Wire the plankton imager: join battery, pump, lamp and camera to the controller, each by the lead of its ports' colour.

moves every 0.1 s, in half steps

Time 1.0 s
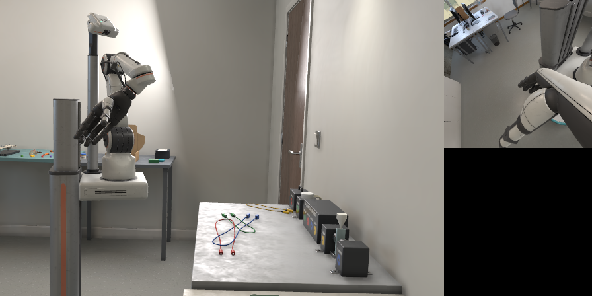C506 R383528663481563425427542554136t521485675i530648677m506649678r482650673l460647646e373461783

hold
Ri499500500m500498500
Ri497500500m500473498r500485502l500497502
Ri494500500m501437479r501441491l502469509
Ri493500499m502422446r502416458l509424494
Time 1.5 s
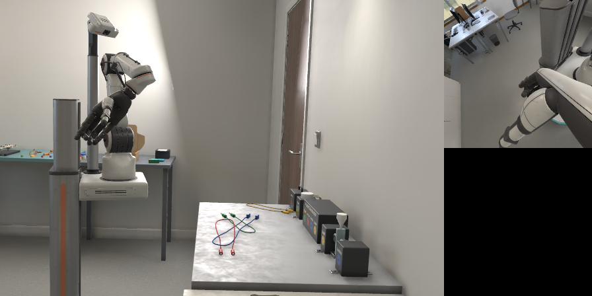C506 R383528663481563425427542554119t521485675i525648677m506602667r483609671l461628653e373461783

Rm503443439r503428424l511413455
Rm502476456r501466433l506444432
Rr501494464l502483451
Rm500498491l501501480
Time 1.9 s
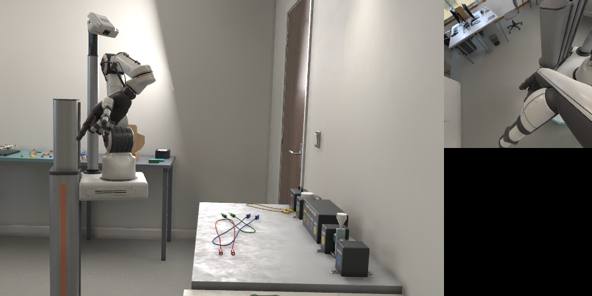C506 R383528663481563425427542554097t521484675i522643678m509562612r485557596l469554591e373461783

Rm500500493r501500497l500502494
R500502500l501502495
R502510501e500510500
R502518501l501500498e500520500
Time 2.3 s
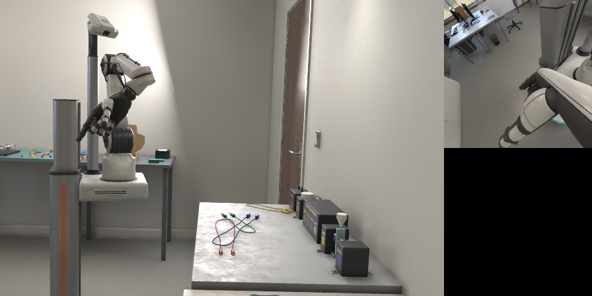C506 R383529663481564425427542554097t521484675i522643678m509562606r486557594l470556585e373462783

R502528501e500530500
R500536500r500501500e500536500
R500546500e500540500
R500548500e501540498
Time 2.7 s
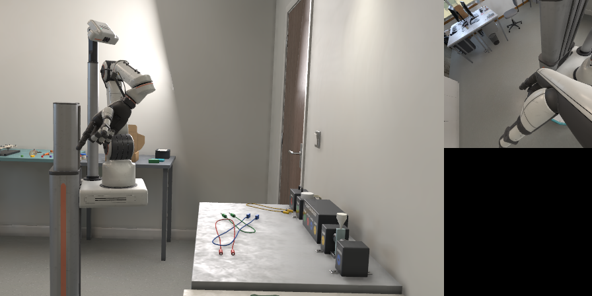C506 R383538663481563425427542554097t521484675i522643678m509562606r486557594l470555585e373469783

R502546501e501540498
R502542501e500542500
R502538501e500542500
R500538500e500542500
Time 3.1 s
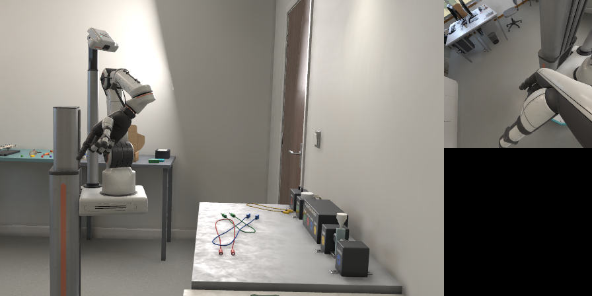C506 R383548663481563425427542554097t521484675i522643678m509562606r486557594l470555585e373478782

R500542500e500542500
R500540500e500542500
R502540501e500540500
R502540501e500540500
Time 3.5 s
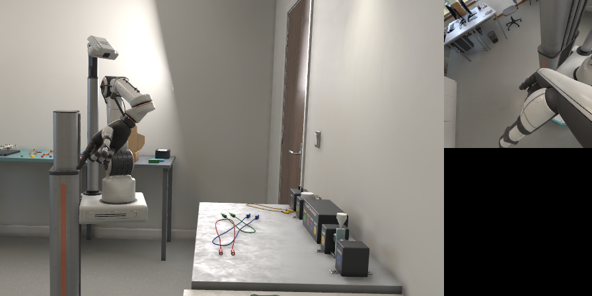C506 R383557663481563425427542554097t521484675i522643678m509562606r486557594l470555585e373487782

R502538501e500540500
R500536500e500540500
R500540500e500540500
R500538500e500540500
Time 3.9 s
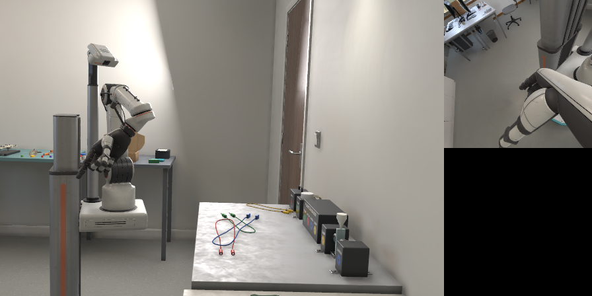C506 R383565663481563425427542554097t521484675i522643678m509562606r486557594l470555585e373496782

R502540501e500540500
R502540501e500540500
R502538501e500540500
R500538500e500540500
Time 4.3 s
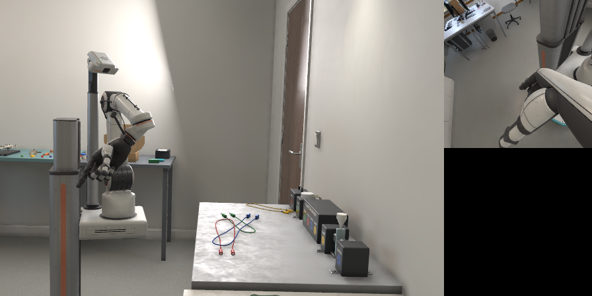C506 R383574663481563425427542554097t521484675i522643678m509562606r486557594l470555585e373504782

R500538500e500540500
R500540500e500540500
R502538501e500540500
R502538501e500540500
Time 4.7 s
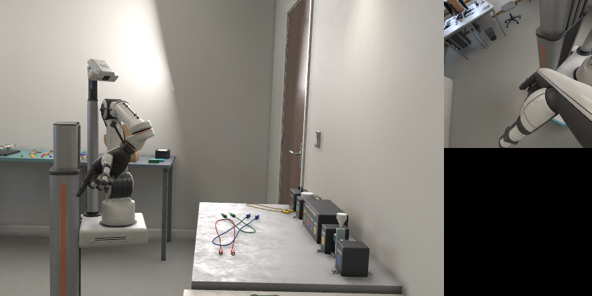C506 R383583663481563425427542554097t521484675i522643678m509562606r486557594l470555585e373513782

R500536500e500540500
R500534500e500540500
R502526501e499540502
R502516501e499526502
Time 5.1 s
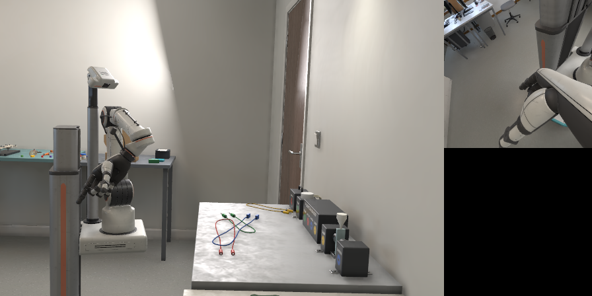C506 R383589663481563425427542554097t521484675i522643678m509562606r486557594l470555585e373522783

hold
hold
hold
hold
hold
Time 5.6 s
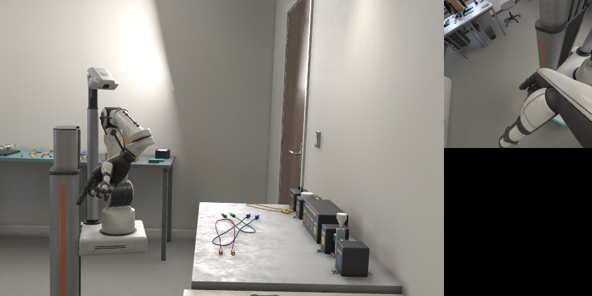C506 R383590663481563425427542554097t521484675i522643678m509562606r486557594l470555585e373523783

R513502495502496501500t500505501i499496500
R528504490502494501500t500511501i499491500
R541506487502492501500t500514501i500492500
R546506486504490501500t500513500i500494498
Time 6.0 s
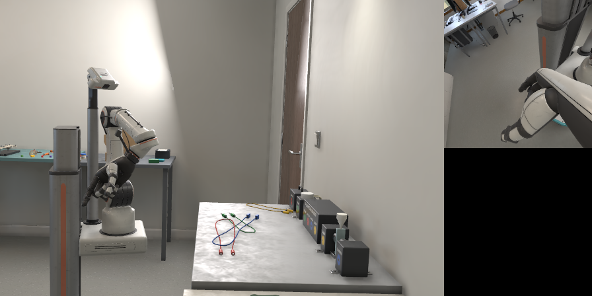C506 R390590661484564425424540551079t522497677i521633679m509562606r486557594l470555585e374522779

R555506484504486501500t500512500i500493499
R557506481504486501500t500513500i500490500
R558508482504486501500t500513500i500488500
R558508482504486501500t500512500i500488500
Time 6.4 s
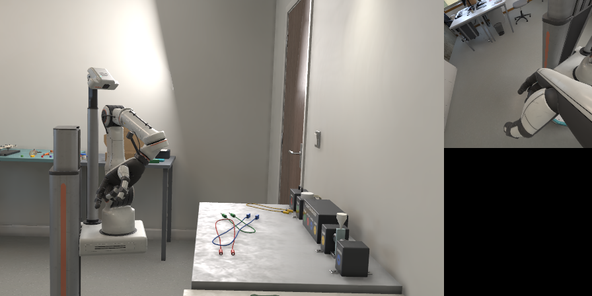C506 R403592657490567427419537545057t522513677i521621678m509562606r486557594l470555585e377520772

R560508480504484501500t500510499i500489497
R561508479504484501500t500509494i500488488
R561508481504484501500t500510487i501488481
R564506481504484501500t500508485i502489482
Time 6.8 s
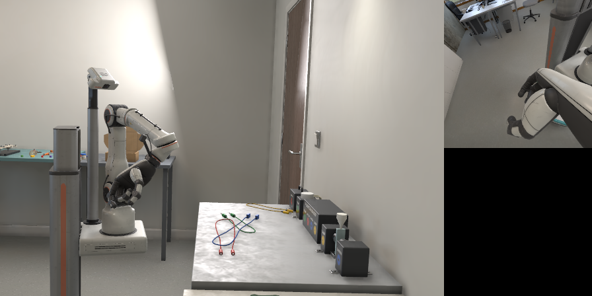C506 R416594652497570428414535538035t522526668i522603663m509562606r486557594l470555585e382519764

R565506479504484501500t500503491i502490490
R564508478503484502500t502505490i502489497
R564508481503484502500t502510493i501494500
R567508480504484501500t502512494i501495500
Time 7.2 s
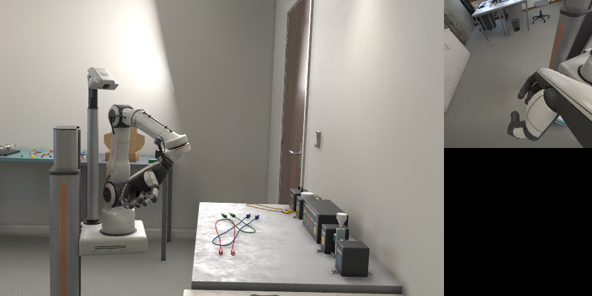C506 R431596648503572431410532529021t524535656i524593657m509562605r486557594l470555585e389519757

R568508479504484501500t501509498i500496500
R567508476503482502500t500506500
R569508477503482502500t500502500
R572508476503482502500t500501500
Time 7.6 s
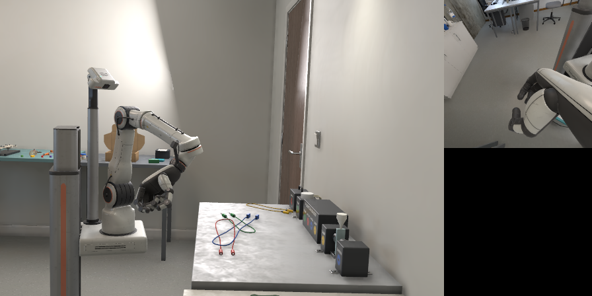C506 R447598643509575434406529519012t524542655i525590657m509562605r486557594l470555585e398520749

R572508476503482502500t500502500
R572508476503482502500t500500499i500497498
R572508476503482502500t501506497i502491496m500500497r500500497l500501497
R576510474503482502500t500501499i500498499m500501500r500499500l501500500
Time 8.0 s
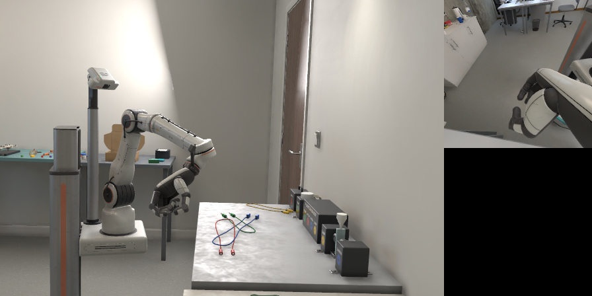C506 R463600637515577439404525508007t524545653i526585655m509562603r486557592l470556583e407523742

R579510474505482503500t501506499i501495499m500500498r500500498l500500498
R579508474505480503500t500498502i499504502m500500502r500500502l500499502
R579508474503480502500l500500501
R579508474503480502500
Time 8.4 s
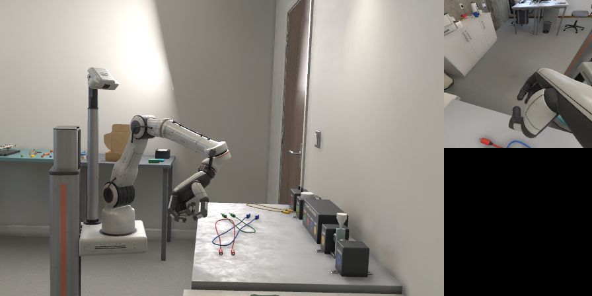C506 R481603632520581444402522496009t525545654i525588656m509562605r486557594l470555584e418529735

R581510473502480504500
R581512470502480504500
R578516471502482504500
R574520470502484501500
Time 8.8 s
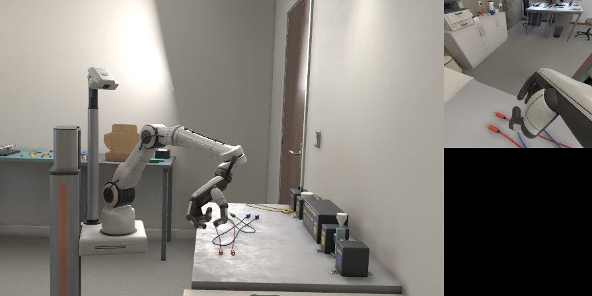C506 R499606626524583450403518484009t524544655i525588656m509562605r486557594l470555585e431538728

R561528471502486501500
R544532472500488500500
R525532478
R509524487
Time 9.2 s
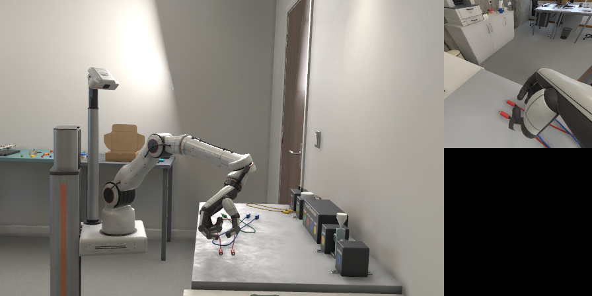C506 R508614620526584452404517478009t524544655i525588656m509562605r486557594l470555585e439547722

R500512493498498499500
hold
hold
hold
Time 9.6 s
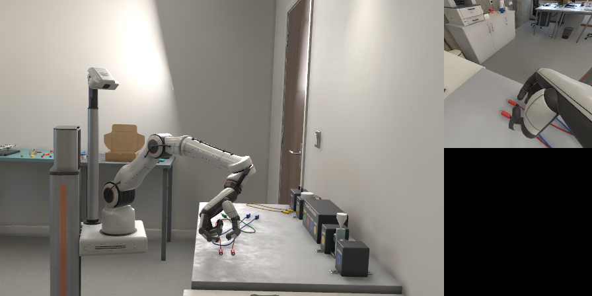C506 R508615620526584452404517477009t524544655i525588656m509562605r486557594l470555585e439547722

hold
hold
hold
R496496502
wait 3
R497500501t500499500i500502500
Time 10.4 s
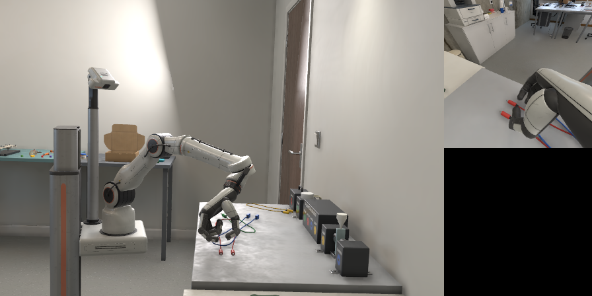C506 R507615620526584452404517477009t524544655i525588656m509562605r486557594l470555585e438547722

R498502496
R497504493
R497504491
R497502491
